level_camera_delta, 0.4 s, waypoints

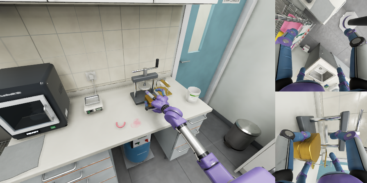R 108 555 695, -37 19 91, 67 -62 40, 101, tips 0 -62 178, 54 0 179, 0 59 179, -63 13 178. L -763 182 74, 0 100 0, 94 0 34, 195, tips 0 110 179, 110 0 179, 0 -110 179, -110 0 179. Camera 665, 0 59 81, 100 0 0

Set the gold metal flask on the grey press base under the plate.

R469498575499500501485t500527492i500500500m500500500r536479490 L500500499500500500500
